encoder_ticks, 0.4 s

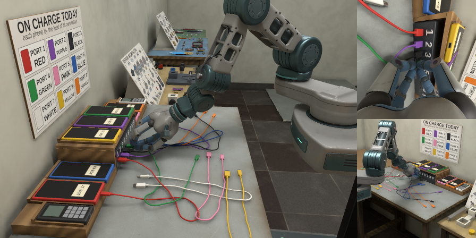R joints 50 -83 49 115 26 -28 78, 666 36 48, 77 4 -63, 48 -69 54, 8, tips 0 -14 158, 15 0 157, 0 13 158, -15 0 158. Torso joints 593. Base. Camera 433 862 530, 11 -90 -42, -99 -12 0
2616,1106,2600,3358,2343,1732,2939,8,0,-14,158,15,0,157,0,13,158,-15,0,158,593,0,0,2048

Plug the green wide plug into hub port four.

2615,1111,2602,3354,2340,1733,2934,0,0,-6,158,8,0,157,0,3,158,-13,0,158,593,0,0,2048
